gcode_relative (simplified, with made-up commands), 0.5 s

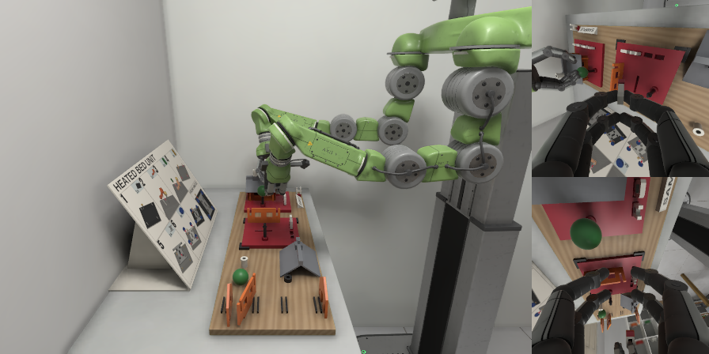R 544 -197 162, -13 41 -90, -99 3 15, 29, tips 18 -23 147, 18 22 147, -18 23 146, -18 -23 147. L 553 16 210, 11 -58 -81, -9 81 -58, 0, tips 18 7 146, 18 -8 146, -18 -6 146, -18 6 146. Base. Camera 596 977 582, -2 -94 -33, -100 2 -1

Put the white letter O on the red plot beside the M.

T1 G91 G1 X-0.7 Y-53.3 Z-3.4 A-21.4 B-6.1 C1.1 S28.9
T2 G91 G1 X-0.6 Y0.6 Z0.3
